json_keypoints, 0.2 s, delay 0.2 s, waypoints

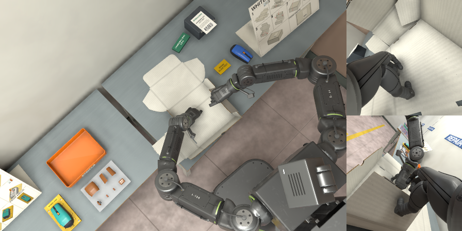R 497 -58 140, 12 17 -98, 14 97 18, 25, tips 13 13 90, 13 66 91, 5 37 62, -8 34 55, -18 33 50. L 529 48 -1, 0 1 -100, -18 98 1, 21, tips 14 -15 90, 14 -62 90, 5 -37 61, -8 -34 54, -18 -33 49. Base. Camera 214 311 1540, 25 -12 -96, -63 -77 -7
{"right": {"points": [482.9, -77.5, 257.5, 493.6, -79.6, 135.9, 500.0, -35.5, 144.1], "thumb": [13.2, 13.4, 89.8], "index": [13.2, 65.9, 91.3], "middle": [5.1, 36.7, 62.3], "ring": [-8.1, 33.9, 55.3], "little": [-17.8, 33.0, 50.1]}, "left": {"points": [528.6, 46.8, 119.1, 525.3, 68.0, -0.8, 532.6, 27.1, -1.0], "thumb": [14.4, -15.2, 89.6], "index": [13.9, -61.8, 89.7], "middle": [5.4, -36.7, 61.0], "ring": [-8.0, -34.2, 54.5], "little": [-17.9, -33.3, 49.4]}, "base": [0.0, 0.0, 0.000]}

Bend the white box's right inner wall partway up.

{"right": {"points": [484.0, -81.4, 293.0, 494.5, -84.0, 171.3, 500.9, -39.8, 179.4], "thumb": [13.2, 12.9, 90.7], "index": [13.2, 66.0, 91.4], "middle": [5.2, 36.7, 62.8], "ring": [-7.9, 33.4, 55.3], "little": [-17.3, 32.5, 50.2]}, "left": {"points": [528.9, 48.7, 110.6, 525.4, 70.7, -9.4, 533.3, 27.2, -9.4], "thumb": [13.5, -13.5, 90.4], "index": [13.1, -64.2, 91.4], "middle": [5.4, -36.7, 61.1], "ring": [-8.1, -34.2, 53.8], "little": [-17.5, -33.3, 48.6]}, "base": [-0.2, 0.6, 0.001]}
